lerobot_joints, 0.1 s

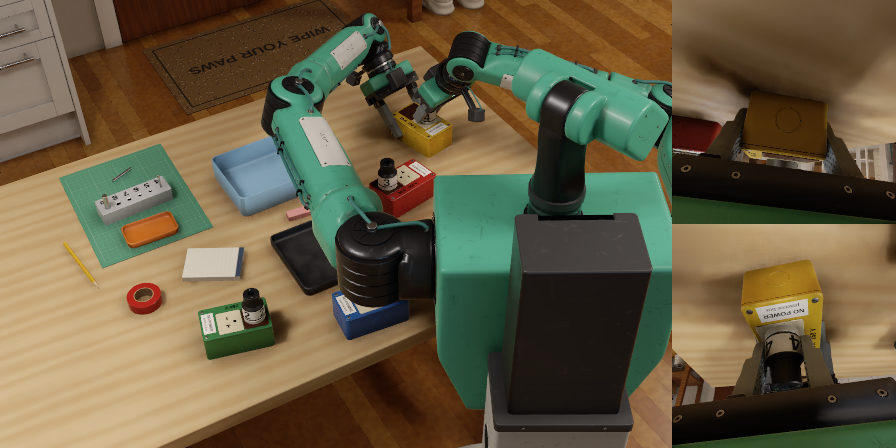R joints 83 5 -78 83 64 -75 34, 659 150 72, 38 34 -86, -67 74 0, 35. L joints 92 24 -107 47 -39 100 63, 684 182 23, -52 -46 -72, 67 -74 0, 70. Torso joints 474. Base. Camera -949 214 1242, 74 6 -67, 4 -100 -5
{"right_j1.pos": 82.9, "right_j2.pos": 5.5, "right_j3.pos": -77.8, "right_j4.pos": 82.6, "right_j5.pos": 64.3, "right_j6.pos": -74.8, "right_j7.pos": 34.3, "right_grip.pos": 31, "left_j1.pos": 91.5, "left_j2.pos": 23.9, "left_j3.pos": -106.6, "left_j4.pos": 46.8, "left_j5.pos": -38.8, "left_j6.pos": 99.8, "left_j7.pos": 63.3, "left_grip.pos": 63, "t1.pos": 473.8, "forward.pos": 0.0, "left.pos": 0.0, "turn_left.pos": 0.0}

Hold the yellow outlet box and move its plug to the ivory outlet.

{"right_j1.pos": 82.2, "right_j2.pos": 5.0, "right_j3.pos": -78.8, "right_j4.pos": 81.3, "right_j5.pos": 64.6, "right_j6.pos": -74.4, "right_j7.pos": 33.7, "right_grip.pos": 0, "left_j1.pos": 91.4, "left_j2.pos": 23.8, "left_j3.pos": -106.7, "left_j4.pos": 46.7, "left_j5.pos": -38.8, "left_j6.pos": 100.0, "left_j7.pos": 63.3, "left_grip.pos": 54, "t1.pos": 471.3, "forward.pos": 0.0, "left.pos": 0.0, "turn_left.pos": 0.0}
